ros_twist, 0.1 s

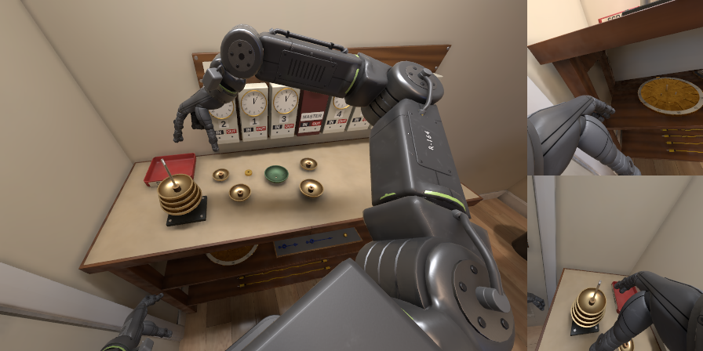R 479 -104 1091, -17 26 -95, 83 56 1, 81, tips 13 -11 103, 20 88 105, 5 90 105, -8 34 55, -19 34 49. L 335 139 706, 1 -43 -90, -100 -5 1, 81, tips 13 10 103, 18 -89 104, 3 -89 105, -11 -90 102, -24 -88 86. Base. Head -33 44. Camera 120 -46 1311, 60 -39 -70, -55 -83 0

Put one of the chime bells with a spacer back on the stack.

right_twist: {linear: {x: -0.073, y: -0.186, z: -0.119}, angular: {x: -0.02, y: 0.01, z: -0.23}}
right_gripper: {position: 0.081}
right_thumb: {thumb_x: 0.000, thumb_y: 0.000, thumb_z: 0.000}
right_index: {index_x: 0.000, index_y: 0.000, index_z: 0.000}
right_middle: {middle_x: 0.000, middle_y: 0.000, middle_z: 0.000}
right_ring: {ring_x: 0.000, ring_y: 0.000, ring_z: 0.000}
right_little: {little_x: 0.000, little_y: 0.000, little_z: 0.000}
left_twist: {linear: {x: 0.000, y: 0.000, z: 0.000}, angular: {x: 0.00, y: 0.00, z: 0.00}}
left_gripper: {position: 0.081}
left_thumb: {thumb_x: 0.000, thumb_y: 0.000, thumb_z: 0.000}
left_index: {index_x: 0.000, index_y: 0.000, index_z: 0.000}
left_middle: {middle_x: 0.000, middle_y: 0.000, middle_z: 0.000}
left_ring: {ring_x: 0.000, ring_y: 0.000, ring_z: 0.000}
left_little: {little_x: 0.000, little_y: 0.000, little_z: 0.000}
cmd_vel: {linear: {x: 0.000, y: 0.000}, angular: {z: 0.00}}
head: {pan: 0.00, tilt: 0.00}
